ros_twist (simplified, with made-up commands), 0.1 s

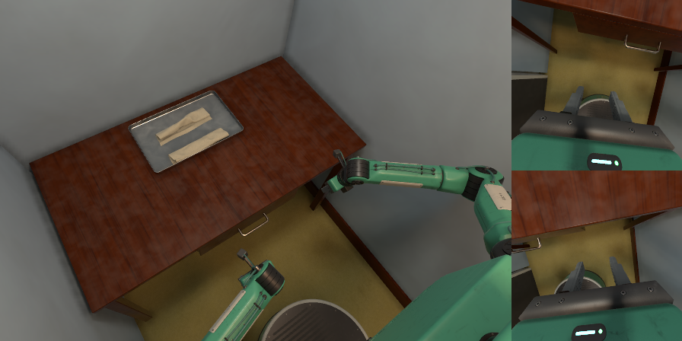R 548 -300 902, 25 0 -97, 1 -100 0, 49. L 445 145 883, 31 -1 -95, 0 -100 1, 50. Base. Camera 308 338 1996, 36 -34 -87, -56 -82 9

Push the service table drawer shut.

finished: true
